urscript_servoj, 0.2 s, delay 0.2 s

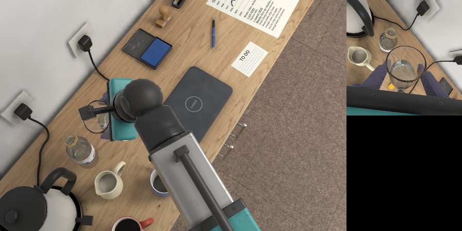R joints -19 91 108 16 -69 109, 719 298 214, 27 36 -89, 96 -11 25, 77. Torso joints 677. Camera 406 203 978, 35 -9 -93, -20 -98 2
servoj([-0.3242, 1.5948, 0.108, 0.2807, -1.2099, 1.9052])
rq_move(102)
set_torso([0.677])

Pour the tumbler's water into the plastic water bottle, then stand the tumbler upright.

servoj([-0.3836, 1.6123, 0.109, 0.1353, -1.2158, 1.9681])
rq_move(122)
